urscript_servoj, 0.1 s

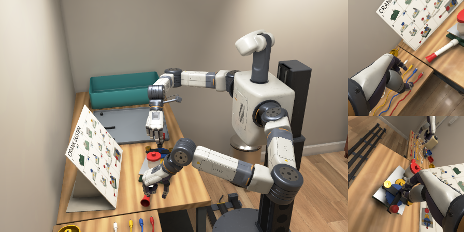R joints 85 37 -79 106 94 -61 -8, 497 -22 120, 0 1 -100, 25 97 1, 0, tips 15 41 125, 24 48 125, 7 49 125, -10 41 63, -21 39 57. L joints 71 70 -57 99 83 -69 5, 571 364 141, -1 0 -100, -93 37 1, 25, tips 15 -19 125, 15 -75 126, 6 -44 74, -10 -40 66, -21 -39 60. Torso joints 606. Base. Camera 676 1303 926, -16 -88 -45, -98 20 -2
servoj([1.4882, 0.6529, -1.3842, 1.8577, 1.6319, -1.0708, -0.1403]) # right
rq_move(255) # right
set_thumb([0.015, 0.041, 0.125]) # right
set_index([0.024, 0.048, 0.125]) # right
set_middle([0.007, 0.049, 0.125]) # right
set_ring([-0.010, 0.041, 0.063]) # right
set_little([-0.021, 0.039, 0.057]) # right
servoj([1.2354, 1.2225, -1.0000, 1.7342, 1.4489, -1.2052, 0.0927]) # left
rq_move(187) # left
set_thumb([0.015, -0.019, 0.125]) # left
set_index([0.015, -0.075, 0.126]) # left
set_middle([0.006, -0.044, 0.074]) # left
set_ring([-0.010, -0.040, 0.066]) # left
set_little([-0.021, -0.039, 0.060]) # left
set_torso([0.606])
set_base([0.000, 0.000, 0.0000])

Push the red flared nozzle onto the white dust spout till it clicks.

servoj([1.4982, 0.6523, -1.3772, 1.8558, 1.6442, -1.0856, -0.1400]) # right
set_thumb([0.016, 0.046, 0.123]) # right
set_index([0.023, 0.047, 0.125]) # right
set_middle([0.006, 0.051, 0.124]) # right
servoj([1.2350, 1.2226, -0.9998, 1.7347, 1.4497, -1.2052, 0.0930]) # left
rq_move(188) # left
set_index([0.014, -0.075, 0.125]) # left
set_ring([-0.010, -0.040, 0.065]) # left
set_little([-0.021, -0.040, 0.060]) # left
